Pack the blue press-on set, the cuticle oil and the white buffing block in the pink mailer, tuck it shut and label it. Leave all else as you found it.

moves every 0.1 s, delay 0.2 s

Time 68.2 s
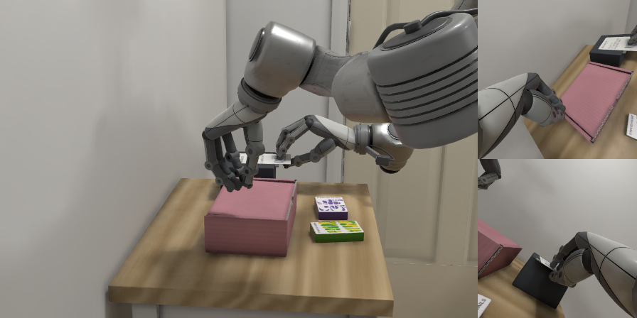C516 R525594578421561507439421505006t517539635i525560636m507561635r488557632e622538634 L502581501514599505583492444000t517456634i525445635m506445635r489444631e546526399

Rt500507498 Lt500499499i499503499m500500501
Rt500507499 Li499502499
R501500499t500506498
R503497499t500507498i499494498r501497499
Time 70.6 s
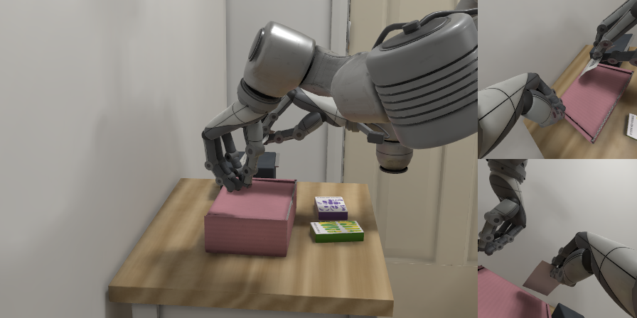C516 R512572533422562512439421509000t518544633i525555635m506558634r489552630e602564608 L501581500514599505583492444000t518456633i525445635m507446635r489445631e546525399

Rt498513495i497491497
Rt498513495
Rt498513495
Rt498513495
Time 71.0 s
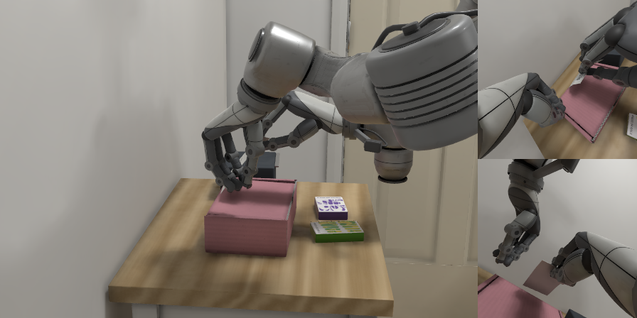C516 R510572525422562513439421510000t518544634i525555636m507557635r489552630e597569597 L502581500514599505583492444000t518456633i525445635m507446635r489445631e546526399

Rt497513495
R501500500t497513495i499491496
R501500500t497513495
Rt497513495
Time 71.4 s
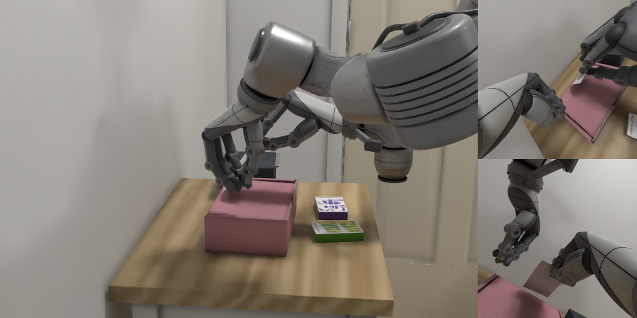C516 R510572525422562512439421510000t517544634i524555636m507557635r489552630e597569598 L501581500514599505583492444000t518456633i525445635m507446635r489445631e546526399

Rt497513495i498492497
Rt497513495i498493497
R500500499t497513495
R498505500t497513495
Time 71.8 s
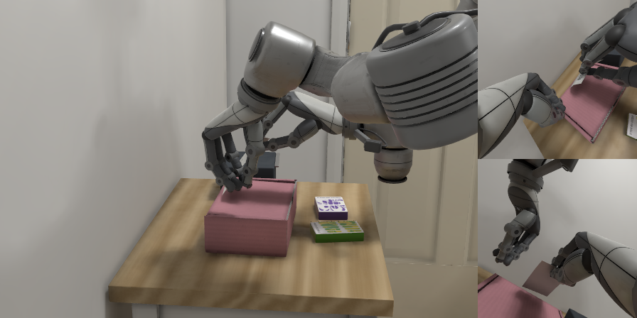C516 R510572526422562512439421510000t517544634i525555635m507557635r489552630e597569598 L502581500514599505583492444000t518456633i525445635m507446635r489445631e546526399

R497511501t497513495
R503515500t496513495
R510516498t496513495
R515516497t496513495e507503499
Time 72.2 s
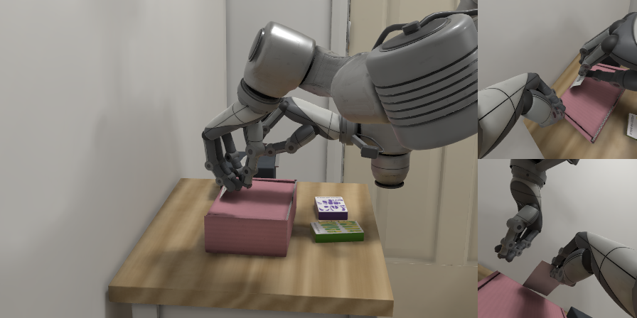C516 R509576526422561513439421510000t518544634i525555635m507557635r489552630e597569598 L501581500514599505583492444000t518456633i525445635m507446635r489445631e546526399

R515516497t496513495 L501499502
R513517498t496513495 L500500514e494499514
R510517498t496513495 L500502528e491501526
R507515499t496513495 L499503535
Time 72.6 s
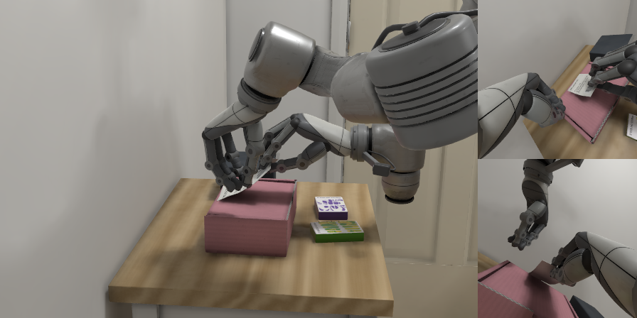C516 R514583525422561513439421510000t518544634i525555635m507557635r489552630e601571597 L501581501514599505583492444000t518456633i525445635m507446635r489445631e546526400

R505513499t496513495 L499503535
R504507499t496513495 L499502534
Rt495513495 L500504532
Rt495513495 L500508527
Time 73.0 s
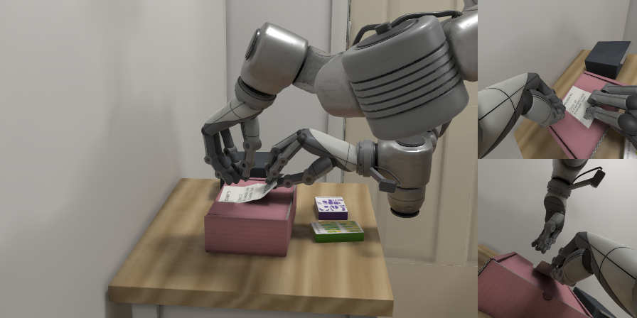C516 R516589525422562512439421510000t518544634i525555635m507557635r489552630e604572597 L501583516514599505582491444000t518456633i525445635m507446635r489445631e543527412

Rt495513495 L501513520
Rt495513495 L501516513
Rt495513495 L502517508
Rt495513495 L502515504e503506507
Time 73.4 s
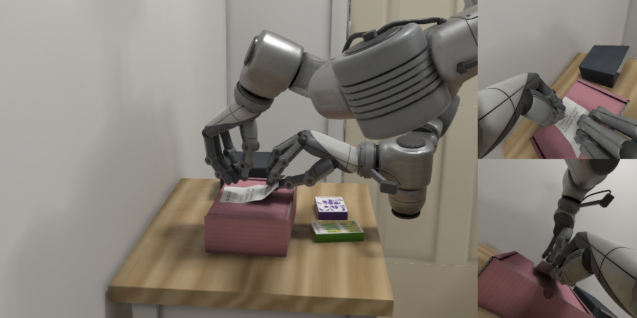C516 R517589525422562512439421510000t518544634i525555635m507557635r489552630e604572597 L500587527514599505582491444000t518456633i525445635m507446635r489445631e542529424

Rt495513495 L501512501
Rt495513495 L500508500
Rt495513495 L501507499
Rt495513495
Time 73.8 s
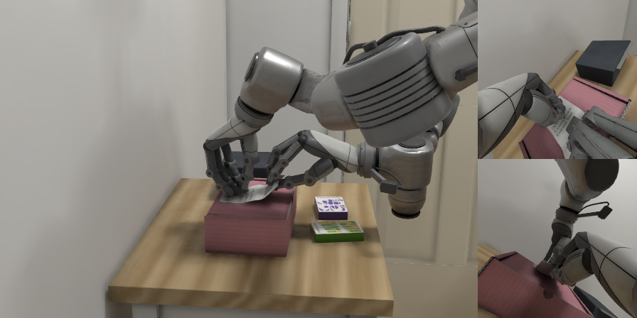C516 R517589525422562512439421510000t518544634i525555635m507557635r489552630e604572597 L500593529514599505582492444000t518456633i525445635m506447635r489445631e543532427

Rt494513495 Lm500498501
Rt494513495 Lt501490497i499505498m500499500
Rt494513495 Lt501484495i498508497m500501500
Rt494513495 Lt502483494i498509496
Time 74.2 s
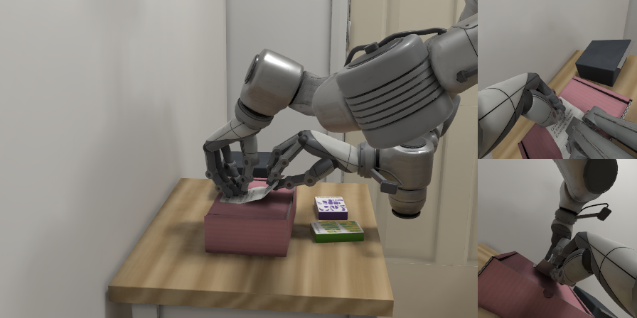C516 R517589525422562512439421510000t518544634i525555635m507557634r489552630e604572597 L500594529513599505582492444000t517457634i525446635m506448634r489445631e544533428

Rt494513495 Lt501484494
Rt497506498i499496499m500498499 Lt501485494m500501499
Rt500499500i500499500m500499500 Lt501485494
Ri500501500m500501500r500501500 Lt500493498i498504499m500499501
L502504498t500499500i499501500m500498502
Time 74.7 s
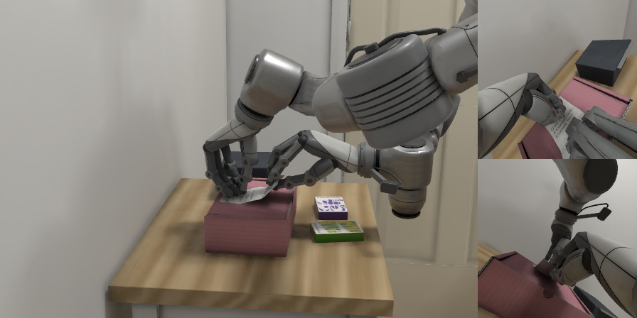C516 R517589525422562512439421510000t517544634i526556636m507557634r489552630e604572597 L500594529513599505582492444000t518454633i525446635m506448633r489445631e544533428

Rt500499500i500502500m500502500r500502500
Ri500502500m500502500r500502500 Lt500499499i500500499m500498501
Rt499495500i500505500m500505500r500506500 Lt502492496i499504498m500499500
Rt499492500i500508500m500507500r500510501 Lt503486494i498507497m500501500
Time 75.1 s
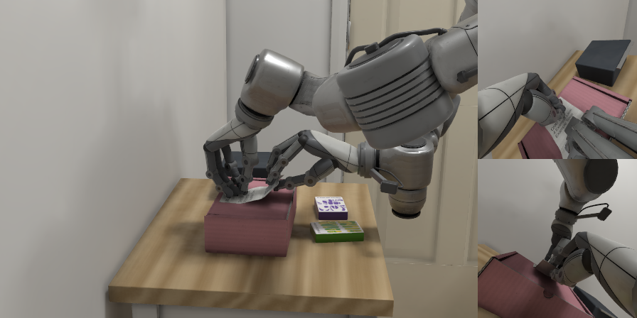C516 R517589525422562512439421510000t517542634i526557636m507558634r489553630e604572597 L500594529513599506582492444000t517456634i525446635m506448634r489445631e544533428

Rt498490500m500506501r500510501 Lt503485494i498508497m500502500
Rt499492500i499504500r500507501
Rt499494501 Lt501485495i498509497
Lt501485495
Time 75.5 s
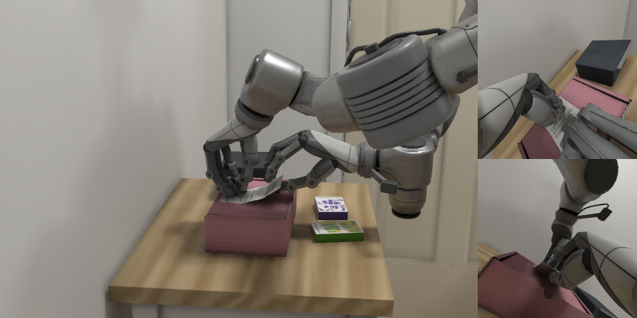C516 R517589524422562512439421510012t516535634i526564636m507564635r489563631e604572596 L500594529513599506582492444000t518455633i525446635m506448633r489446631e544533428

Rr500501500 Lt501485495
Rt500501500 Lt501485494i498508496
Lt501493497i499503498m500499500
Rt500502500 Lt500499499i500500499m500497501
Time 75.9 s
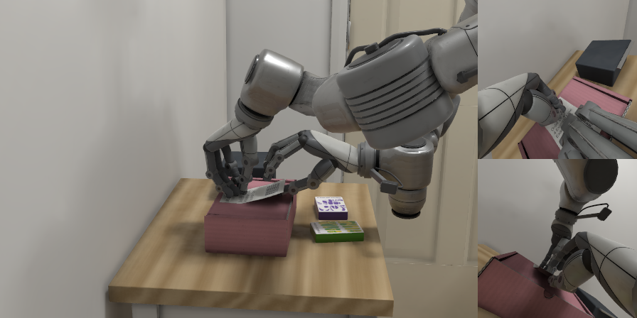C516 R517589524422562512439421510019t515530635i525565636m507565635r489566631e604572596 L500594529513599506583492444000t518455634i525447635m506448634r489445631e544533428

Rt500502500
R503499499t500502500 Lt500499499
R504499499t500502500 Li500501500
R504499499
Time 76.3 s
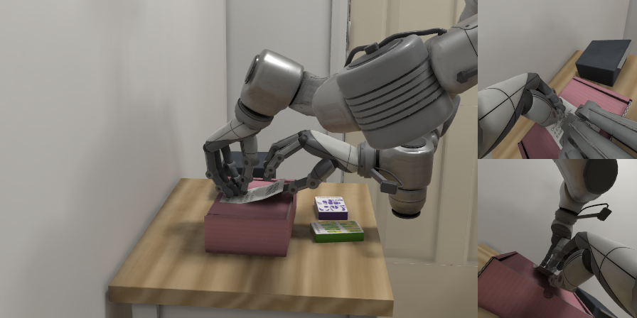C516 R517589525422562512439421510017t515532634i525565636m507565635r489566631e604572596 L500594529513599506583492444000t518456633i525446635m506448633r489446631e544533428

R505499499 Lt501492498i499504499m500499501
R505499498 Lt503486495i498507497m500501500
Rt500500499 Lt503484495i498507497
R504498498 Li498507497
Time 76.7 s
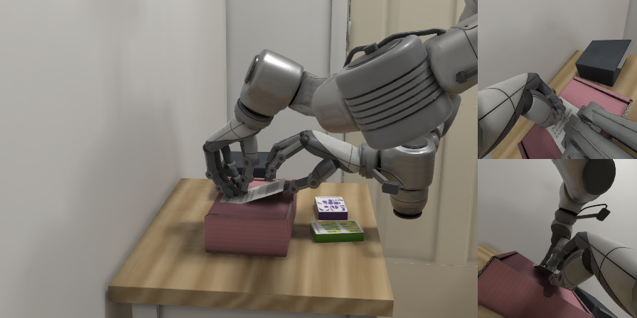C516 R518589525422562513439421510015t516534635i525565636m507565635r489566631e605572597 L500594529513599506583492444000t517456633i525447635m506448633r489446630e544533428

hold
R504499498 Lt501485494i497508497
Lt502489496i498505498m500500501
R504498498 Lt500499499i499500500m500497502
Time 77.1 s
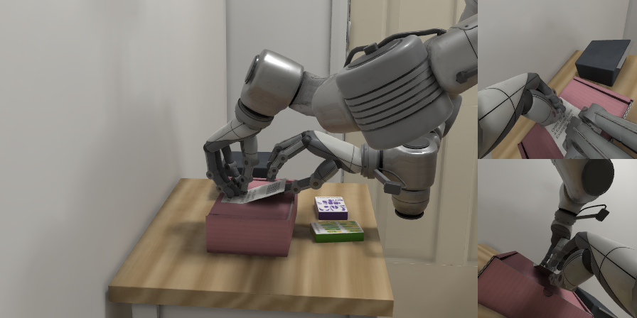C516 R518589524422561513439421510015t516534634i525565636m507565635r489566631e605572597 L500594529513599506582492444000t518455634i525447635m506449633r489446630e544533427

R504498498 Lt500500499i501500500
Li501499500
R504499499
hold
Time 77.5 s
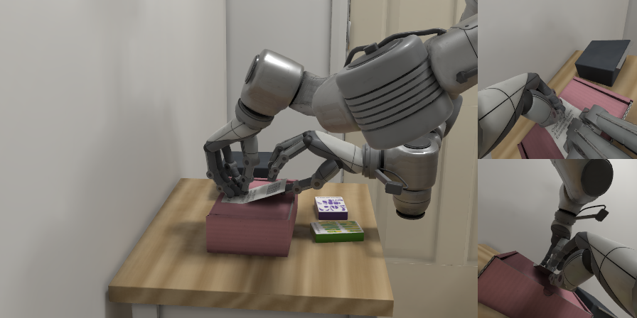C516 R519589524422561513439421510015t516534634i525565636m507565635r489566631e606572596 L500594529513599506582492444000t517457634i525447635m506449633r489446630e544533428

R502499499t500501501
hold
hold
Rt500501500
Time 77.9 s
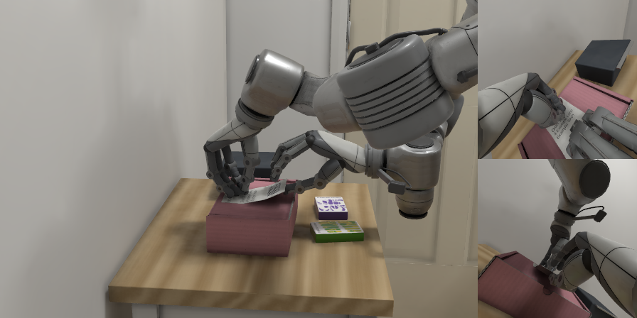C516 R520589524422562512439421510015t516534634i525565636m507565635r489566631e606573597 L500594529513599505582492444000t517457633i525446634m506449633r489446630e544533428

hold
R504499499
R510499498
R514499503498500499500
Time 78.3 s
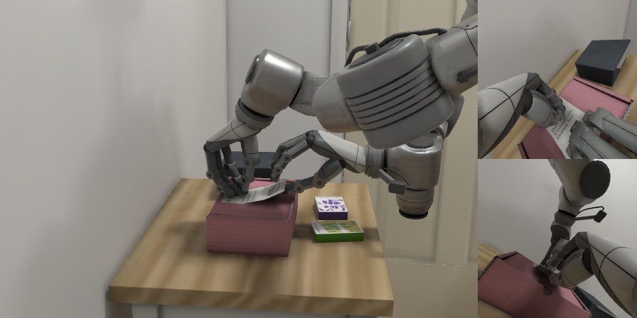C516 R520589524422562512439421510014t516535635i525565636m507565635r489566631e606573596 L500594529513599505582492444000t517457633i525446634m506449633r489446630e544533428

R515499512495499497500e510492517
R511500525492498495500e511483530
R504500536488497494500e512474540
R495500538487497493500e508471540
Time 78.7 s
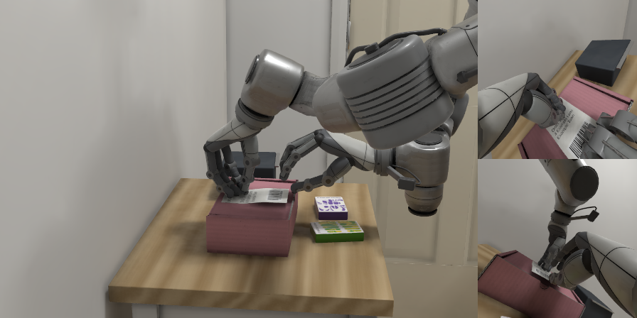C516 R525589526423564510438423512014t516535634i525565636m507565635r489566631e610572600 L500594529513599506582492444000t517457633i525446634m506449633r489446630e544533428

R487501533489498494500e500473533
R483504525491499495500
R484506517494499496500
R490507510496499498500
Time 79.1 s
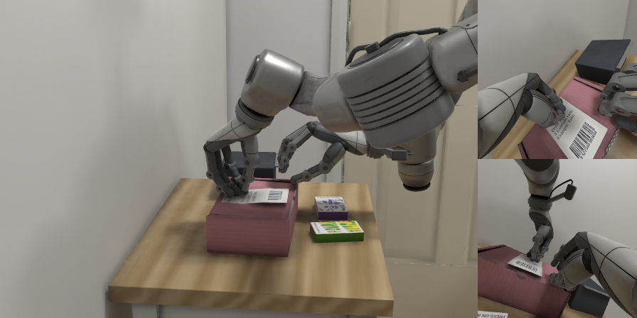C516 R524590540430571495430432522014t516535634i525565636m507565635r489566631e613560615 L500594529513599505583492444000t517457633i525446634m506449633r489446630e544533428

R496508504 L503502497
R500507500 L507502497
Rt499496501 L514502496
Rt499493502 L519502495
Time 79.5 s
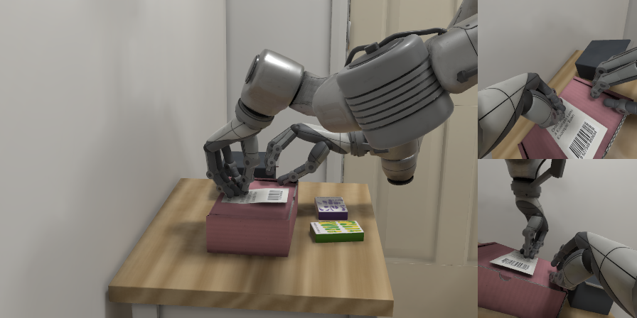C516 R519593545432573489427436525010t517539634i525565636m507565635r489566631e612556619 L501594529513599505583492444000t517457633i526446635m506448633r489446631e544533427

Rt498492502 L522503496
Rt498490502 L522503496i499501500
Rt498489503 L522503496t500498500
Rt498488503 L522503495i499502500
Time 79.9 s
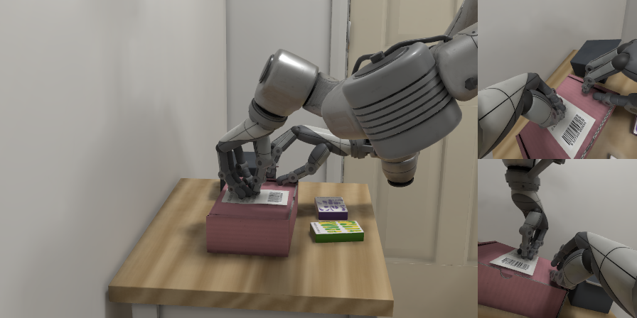C516 R519594545432573489427436526008t517541633i525565636m507565635r489566631e613557619 L507594528513599506583492444000t518456633i526445635m506447634r489445631e545535424

Rt498487503 L521502495e504505494
Rt497486503 L521502495e503504494
Rt497485503 L521502496e504505495
Rt497484503 L517502497t500497499e504505496
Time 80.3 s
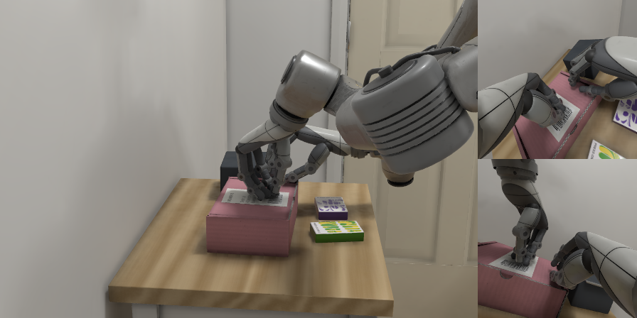C516 R519593545432573489427436526008t517541633i525565636m507565635r489566631e613557619 L515594526513599506583492444000t517456634i525445636m506447634r489445631e547538421

Rt497483503 L510502498
Rt497483503
Rt497482503
Rt497481503
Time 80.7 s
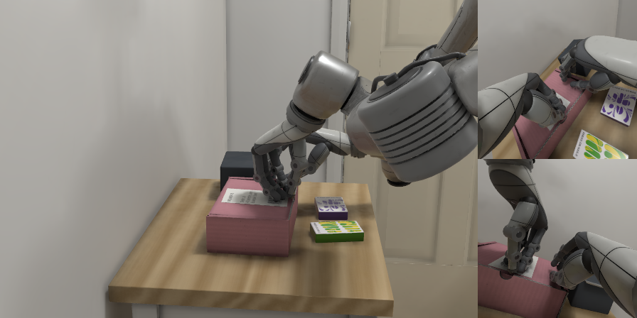C516 R519593545432573489428436526009t517540633i525565636m507565635r489566631e613557619 L521594525513599506583492444000t518456633i525445636m506447634r489445631e549540420

R501492503t496477503i500504500m500503500r500503500 L501490495t500499500i500500499m501496501r500497501
R502472509t495472502i500507500m500507500r500506500e498486513 L500470489t498510501i502487502m501490501r500487502
R505460520t495471500i500510500m500510500r500509500e501473524 L498457477t496522501i501477501m500480501r500481501
R507461534t499491498i500511500m500511500r500511500e507460532 L496460464t496525500i501476500m500478500r500479500
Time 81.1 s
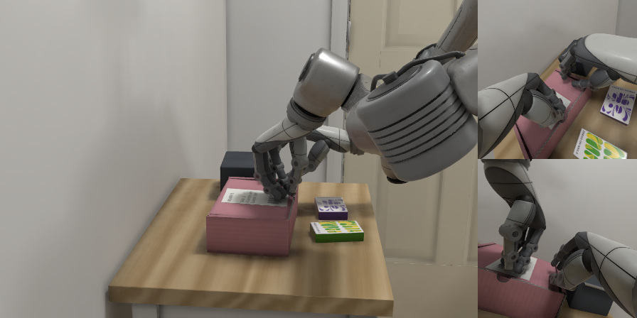C516 R519591546432573489427436526022t515529635i525567636m507567635r489568631e613556620 L521592524514599505583492444000t517456634i525445635m506445635r489443632e548539419

R509468544t501503499i500511500m500511500r500511500e513450536 L495468453i498483498r500487499
R509472548i500508500m500508500r500509500e515443535 L494472449m500488500r500489499
R509474549t501505500e516439531 L494474448i499496500
R508474549e514434527 L493474448
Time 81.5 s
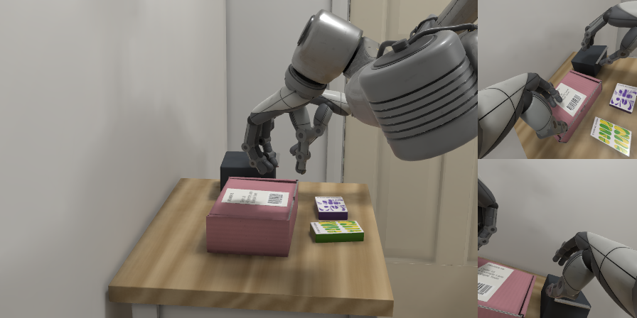C516 R522576562433573489427437525050t513514634i525580636m507580635r488581631e616540632 L519577509513599506583492444044t513481634i525419635m507422635r489421632e546530406

R507480538i500501500 L495480459
R504490518t500501500 L498489479
hold
hold
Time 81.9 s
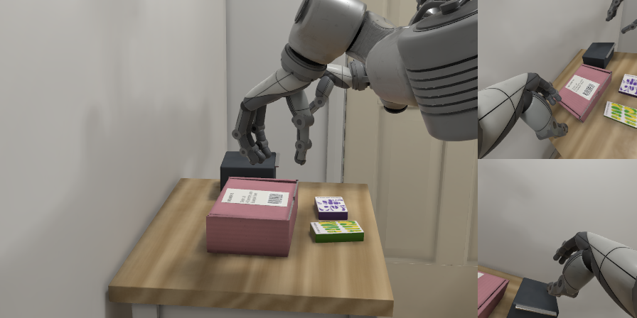C516 R525567579433573489427437525050t513517634i525583636m507583635r488584631e622514644 L516568491513599506583492444050t513483634i525416636m506417635r489416631e550521387

hold
hold
hold
hold
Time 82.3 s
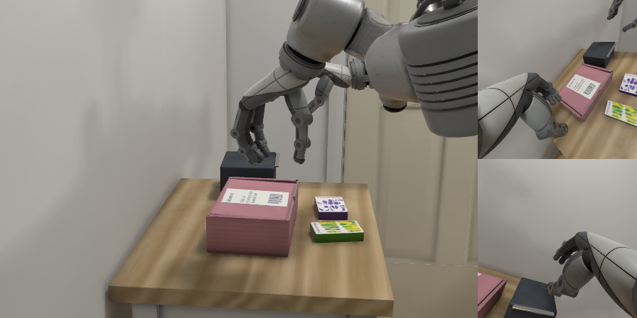C516 R524567580432573489427436526049t513518634i525584636m507583635r488584631e622512644 L516567491514599505583492444050t513483634i525416636m506416635r489416631e550520386

hold
L501500499
hold
hold
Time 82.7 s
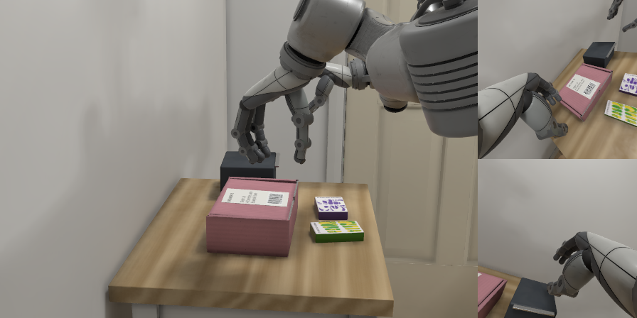C516 R524567580432573490427436525049t513518634i525584636m507583635r488584631e622513644 L516567491514599505583492444050t513483634i525416636m506416635r489416631e550520386

hold
hold
hold
hold
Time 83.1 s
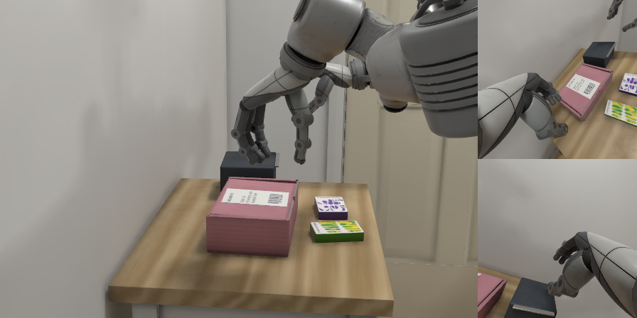C516 R524567580432573490427436525049t513518634i525584636m507583635r488584631e622513644 L516567491514599505583492444050t513483634i525416636m506416635r489416631e550520386

done
